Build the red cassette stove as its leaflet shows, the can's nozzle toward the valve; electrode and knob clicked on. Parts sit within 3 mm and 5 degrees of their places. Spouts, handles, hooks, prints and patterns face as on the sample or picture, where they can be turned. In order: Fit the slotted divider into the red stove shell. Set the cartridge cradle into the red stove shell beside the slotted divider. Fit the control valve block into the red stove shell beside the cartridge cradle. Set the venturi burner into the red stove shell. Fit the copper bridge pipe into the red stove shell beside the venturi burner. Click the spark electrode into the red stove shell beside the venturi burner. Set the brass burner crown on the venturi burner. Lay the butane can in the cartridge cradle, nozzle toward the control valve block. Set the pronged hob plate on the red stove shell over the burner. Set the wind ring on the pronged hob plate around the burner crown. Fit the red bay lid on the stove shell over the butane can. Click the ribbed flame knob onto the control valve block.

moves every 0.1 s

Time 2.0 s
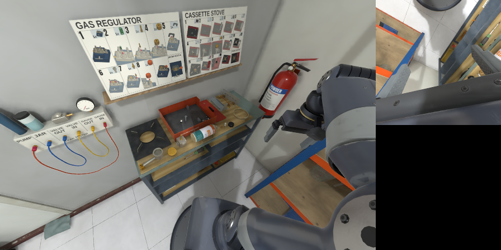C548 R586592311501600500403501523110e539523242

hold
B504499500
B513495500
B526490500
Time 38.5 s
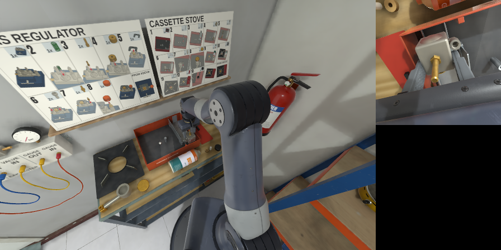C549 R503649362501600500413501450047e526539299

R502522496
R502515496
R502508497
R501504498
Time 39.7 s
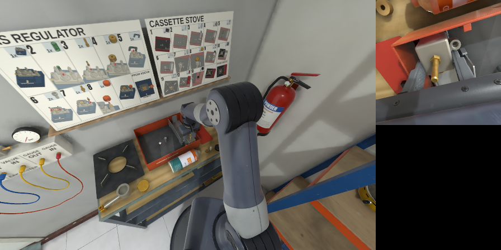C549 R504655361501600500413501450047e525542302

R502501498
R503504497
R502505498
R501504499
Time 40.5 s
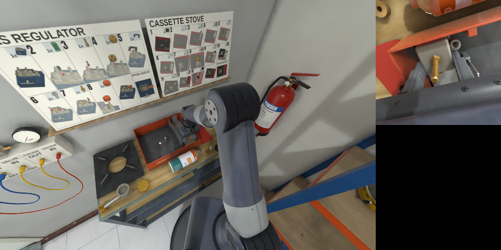C549 R504659361501600500413501450047e525543303

R501501499
hold
hold
R501501499500500500510
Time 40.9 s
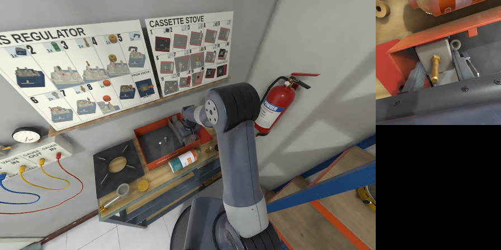C549 R504659361501600500413501450047e525543303

R501500499500500500506
hold
hold
hold
hold
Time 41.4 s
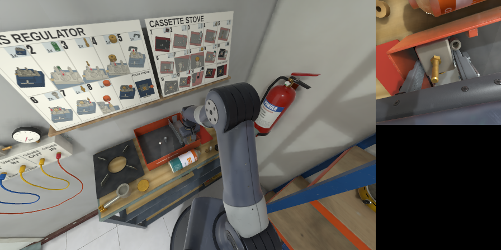C549 R504659361501600500413501450053e525543303

R501491499
R501482499
R501474499
R501470498500501500500
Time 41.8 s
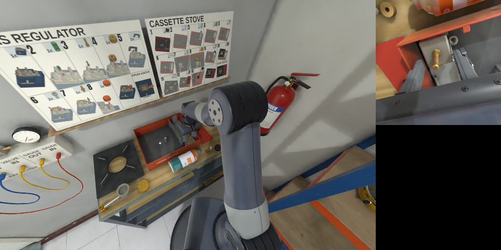C549 R504653361501600500413501450053e526540300

R498466494501504499500
R495467489501508499483
R488475483500510499500
R482484479500512499500
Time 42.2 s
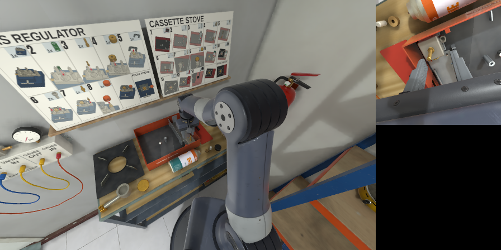C549 R500639355502600501408503462039e527535292

R473492473500514499500
R466496467501516500500
R460500463500518501500
R459501463500519502500
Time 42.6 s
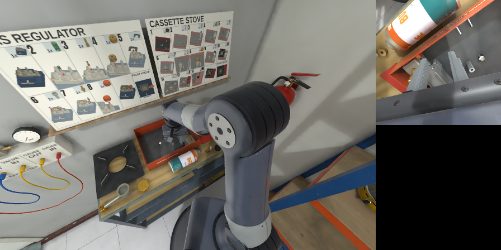C549 R485638341502600501401503486036e523532284

R459503463500519501500
R460503462500518501500
R459503461500518501500
R460503462500519501500
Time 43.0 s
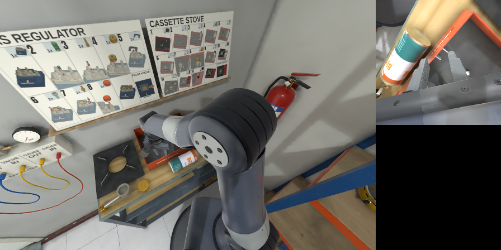C549 R469639327502600501400502510036e516532278

R460504463500519501500
R460504463499518501500
R459505462499518502500
R459505462500519502500
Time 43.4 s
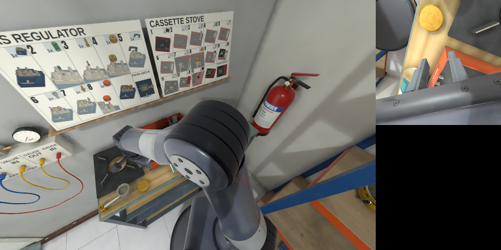C549 R449642309501600501408500540036e508534274

R461506462500519501500
R461506463500518501500
R461506463499518501500
R462507464499518501500
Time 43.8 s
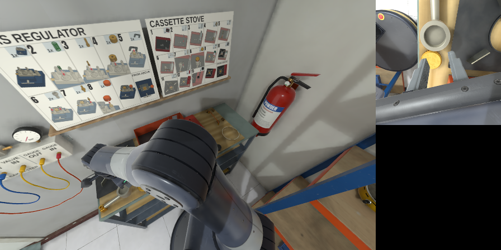C548 R431645293500600500423500564036e498538269

R466509468500516500500
R472510474500514500500
R479513481500512501500
R488515488500509501500
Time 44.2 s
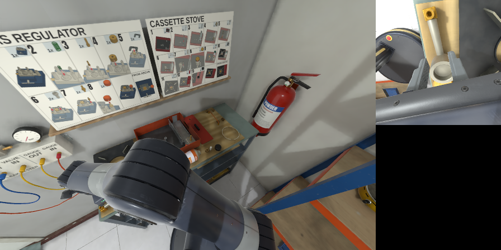C548 R420650283500600500437500578036e488544265

R495514495500505501500
R500511501500503500500
R502506502
hold
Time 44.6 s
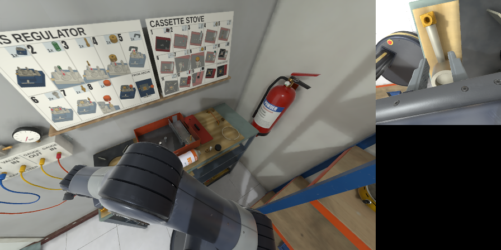C548 R419654282500600501440500580036e485547265

hold
hold
hold
R501500501
hold
R501499501
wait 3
R501508500
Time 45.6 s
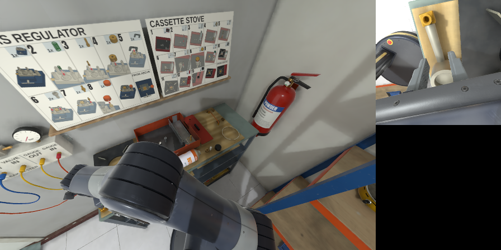C548 R419654283500600500440500580036e485547266

R501516500
R501520500
R501519500
R501515500
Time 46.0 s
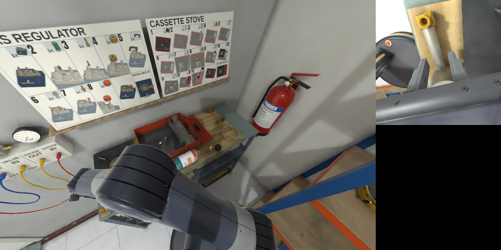C548 R419662283500600500440500580036e482550266

R501509500
R501504500
hold
hold
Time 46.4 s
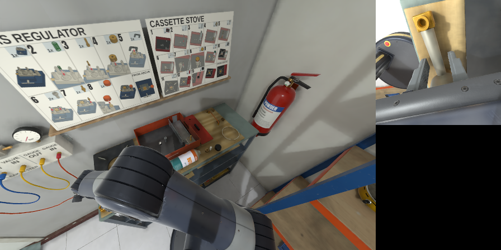C548 R419665283500600500440500580036e481551267

R501499500500500501472
hold
R501499500500500500500
hold
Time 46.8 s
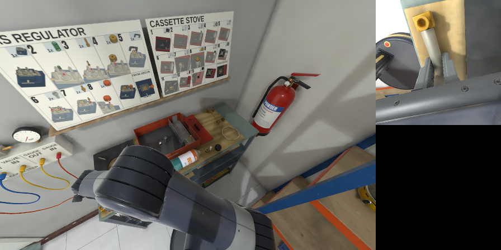C548 R419665283500600500440499580017e481551267

hold
hold
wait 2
R501494500
R502487501
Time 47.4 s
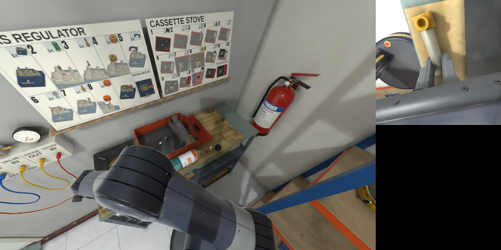C548 R419664283500600500440499580016e481551267

R504481506500497500500
R507478512500493500500
R511478519500489500500
R514478525501486499500
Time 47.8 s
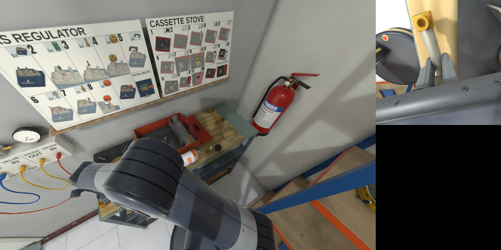C548 R422655288500600501433499574016e486546268

R516480529501484499500
R516481531501482500500
R517482532500481500500
R517483532500482499500
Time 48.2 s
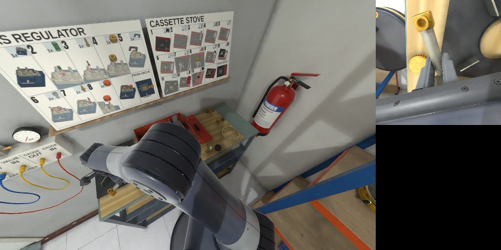C548 R429647301500600501416499554016e493542272

R516484533501482499500
R517485533501482500500
R518488533500482500500
R519491533500482499500
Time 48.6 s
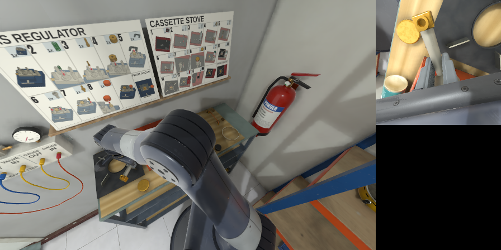C548 R436641315500600502404500529016e498541277

R519495534500482499500
R519497535499481500500
R520500535499481500500
R520502534499482500500
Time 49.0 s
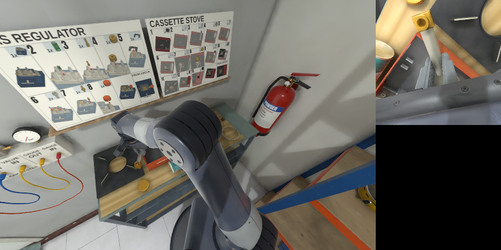C549 R444640330501600501400501502016e502541284

R520505533500482500500
R520508531500482500500
R521513526501482501500
R523518521501483500500
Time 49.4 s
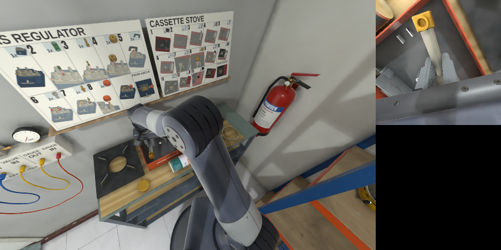C549 R452644343500600500403500475016e504544291

R523520516501484500500
R520519511501486500500
R517518507501489500500
R513516505501493500500
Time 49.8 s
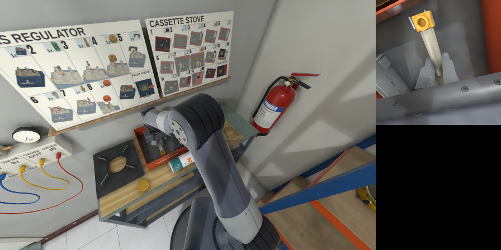C549 R461653349500600502411501455016e506546296

R508512503500496500500
R505508500500497500500
R502504499
hold
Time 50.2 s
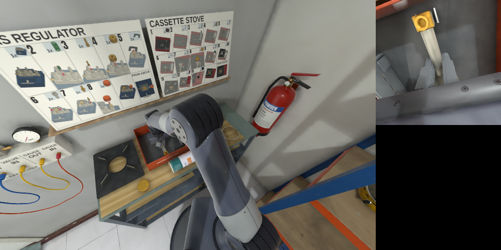C549 R463657350500600502413501451016e506547298

R501499500
hold
hold
R500501499
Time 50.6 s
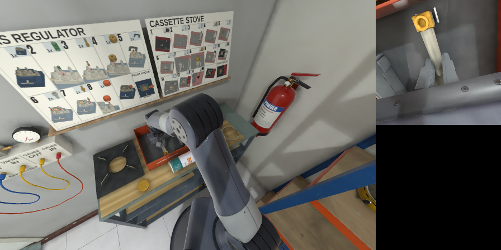C549 R463657350500600502413501451016e506547298

R500503499
R501504499
R501504499
R501505500
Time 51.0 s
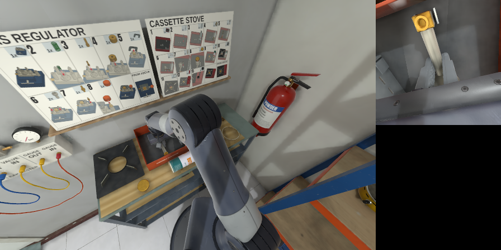C549 R463659350500600502413501451016e505548298

R501505500
R501505500
R501505500
R501505500
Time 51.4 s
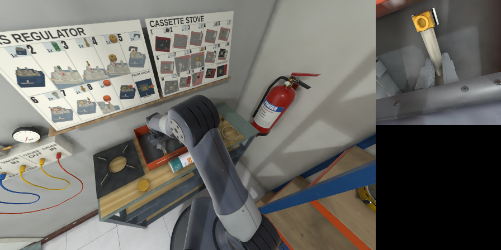C549 R463662350500600502413501451016e504549299

R501504500
R501502500
hold
hold
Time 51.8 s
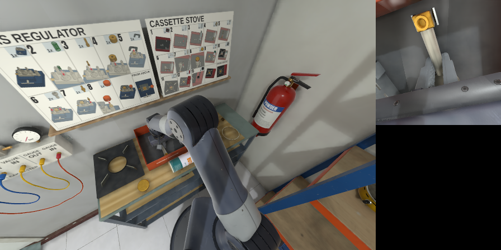C549 R463663350500600501413501451016e504550300

R501500500501500499511
hold
R500500499500500500500
hold
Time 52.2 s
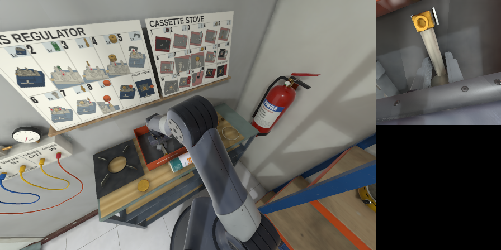C549 R463663350501600501413501451027e504550300

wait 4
R501499499
hold
hold
R501491498
R502482497
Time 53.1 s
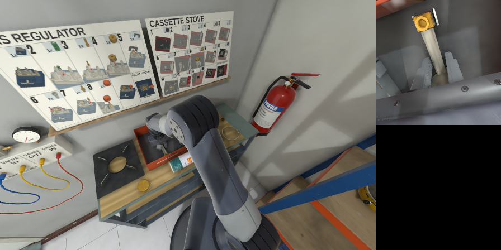C549 R463660349501600501413501451027e504549299

R506479496500503500500
R511481497500506500500
R515484500500510500500
R517487503499514499493
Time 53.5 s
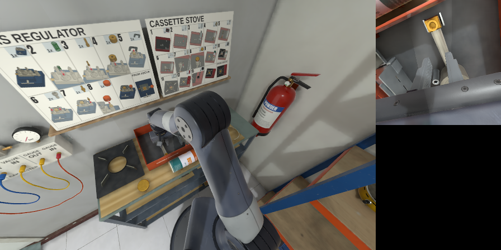C549 R468653349501600501408501461026e508544296

R519488506499517499500
R520489508500518500500
R520490509501518500500
R519490510501519500500
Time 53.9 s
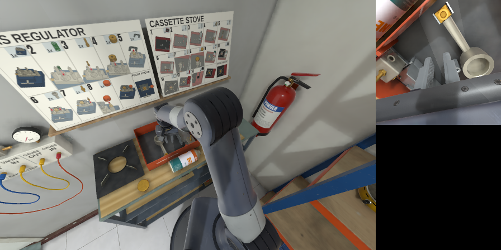C549 R476649353501600501401501487020e513542296

R518491511500519500500
R518492512500519500500
R519493511500518500500
R519494511501518500500
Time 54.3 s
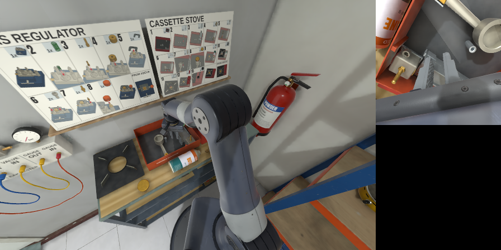C549 R484646358501600500401501516020e517541297

R519495512501519500500
R518496512500519500500
R518497511500518500500
R519497511501519500500
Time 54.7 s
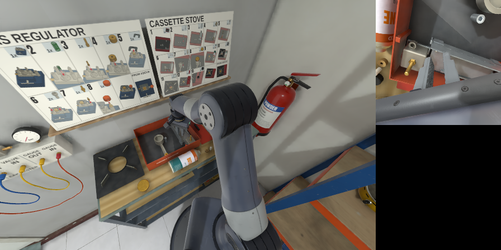C549 R492644363501600501410501543020e521541299

R519497511501519500500
R519498512500518500500
R519499512500519500500
R519498511501519500500
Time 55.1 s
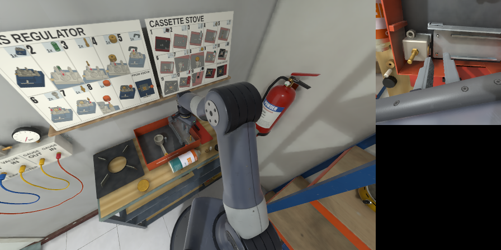C549 R500644369501600501426500567020e524541301

R519498510501518500500
R519499511500518500500
R519500511500519500500
R519499511500519500500
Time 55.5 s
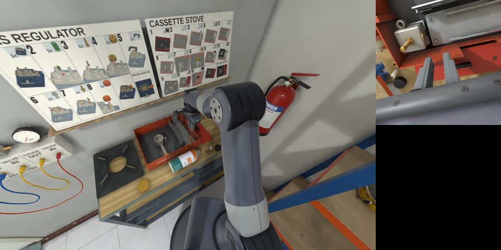C549 R508643374501600500448500585020e528543304

R519499511501519500500
R519499511501518500500
R519500510500519500500
R519501510500519501500
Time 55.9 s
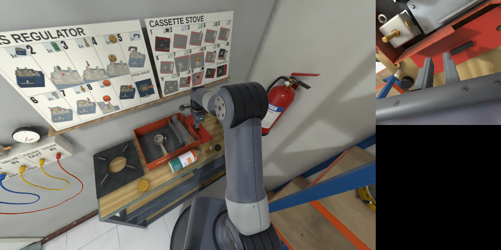C549 R515644379501600500474500597020e531544307

R519501511501518500500
R519500510501518500500
R519501510500519500500
R519501510500519500500
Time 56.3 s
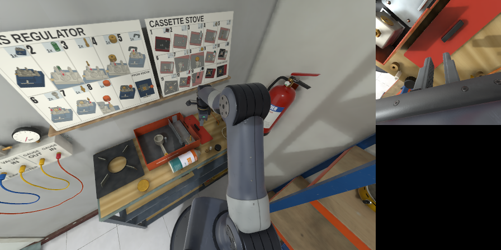C549 R524644383501600500502500600020e535546310

R519502510500519500500
R519502510501518500500
R519503510501518500500
R519502511500519500500
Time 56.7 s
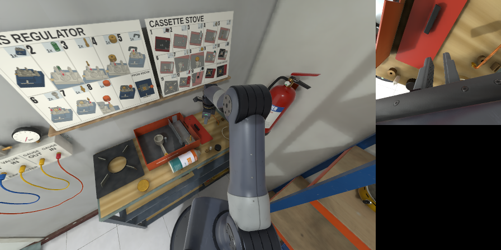C549 R532646388501600501530499595020e538549313

R519502510500519500500
R519503510500518500500
R519503510501518500500
R520504510500519500500
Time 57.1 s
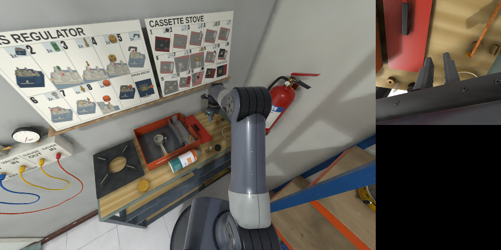C549 R540647393501600501556499583020e542552317

R519503510500519500500
R519504510500519500500
R519505510501518500500
R519506509501518500500
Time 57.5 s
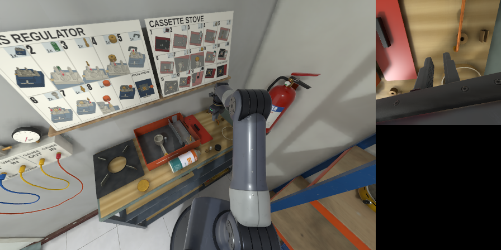C549 R548650398501600500577499564020e546557321

R517506509500517500500
R515506508500515500500
R513507506500513500500
R510508504500510500500
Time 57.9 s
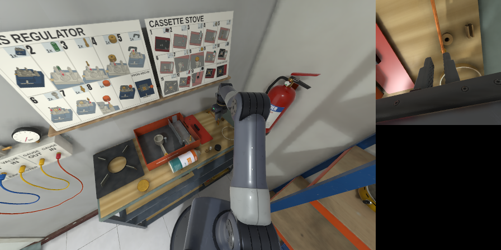C549 R553652401500600500588500548020e549561324

R508507503501507500500
R506505502501505500500
R503503500
hold
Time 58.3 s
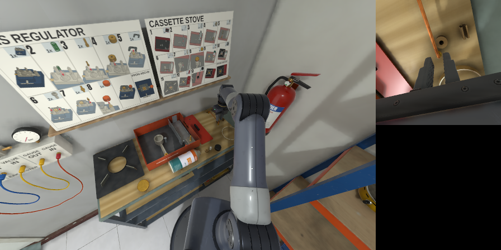C549 R556655403500600500591500540020e550564325

R500499499
hold
R500500499
R500505499
R500511499
R500515499
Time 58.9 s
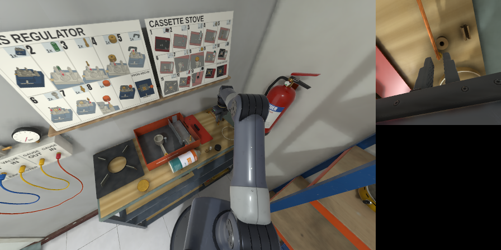C549 R556658403500600500591499541020e550565326

R500515499
R500511499
R501506500
R501502499
